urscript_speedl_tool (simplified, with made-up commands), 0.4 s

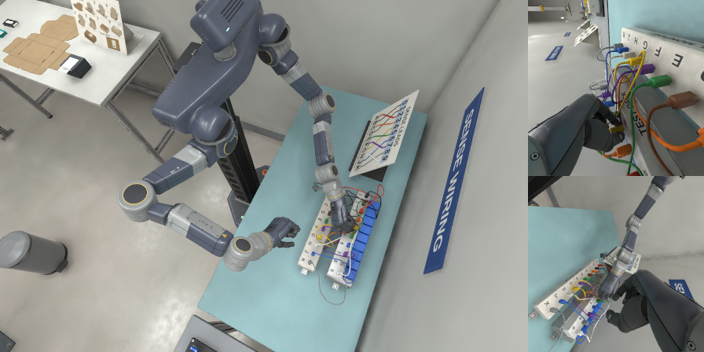R -17 913 222, 56 81 -16, 27 0 96, 9, tips 15 30 124, 15 65 125, 6 43 74, -10 40 66, -21 39 60. L 212 1107 302, 73 58 -36, 44 0 90, 0, tips 14 -35 125, 16 -56 126, 6 -43 70, -10 -40 63, -21 -39 56. Base. Camera 1222, -11 89 44, 99 12 0

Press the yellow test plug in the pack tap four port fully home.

right: speedl(in_tool([0.000, 0.000, 0.000, 0.00, 0.00, 0.00]), a=5)
right: rq_move(230)
right: set_thumb([0.000, 0.000, 0.000])
right: set_index([0.000, 0.000, 0.000])
right: set_middle([0.000, 0.000, 0.000])
right: set_ring([0.000, 0.000, 0.000])
right: set_little([0.000, 0.000, 0.000])
left: speedl(in_tool([0.011, 0.001, 0.008, 0.00, 0.00, 0.00]), a=5)
left: rq_move(255)
left: set_thumb([0.000, 0.000, 0.000])
left: set_index([0.000, 0.000, 0.000])
left: set_middle([0.000, 0.000, -0.007])
left: set_ring([0.000, -0.002, -0.006])
left: set_little([-0.002, 0.000, -0.004])
set_base([0.000, 0.000, 0.000])
